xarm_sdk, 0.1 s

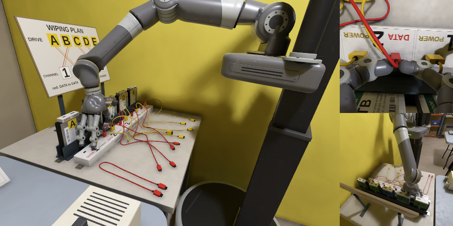R 556 382 60, -14 -6 -99, -33 94 -1, 7, tips 0 -17 159, 30 97 175, 0 14 161, -30 97 175. Base. Camera -54 755 454, 52 -76 -39, -80 -59 8
arm.set_servo_cartesian([556.2, 382.3, 60.3, -179.3, -8.9, -160.9])
arm.set_gripper_position(39)
arm.move_thumb(0.0, -16.6, 158.7)
arm.move_index(30.3, 96.8, 175.4)
arm.move_middle(0.0, 13.6, 161.2)
arm.move_ring(-30.3, 96.7, 175.0)
base.move(0.0, 0.0, 0.0)

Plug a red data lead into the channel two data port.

arm.set_servo_cartesian([554.2, 381.4, 52.5, -179.1, -9.1, -160.8])
arm.set_gripper_position(0)
arm.move_thumb(0.0, -2.9, 151.0)
arm.move_index(30.3, 95.7, 176.0)
arm.move_middle(0.0, -8.6, 148.2)
arm.move_ring(-30.3, 96.0, 175.2)
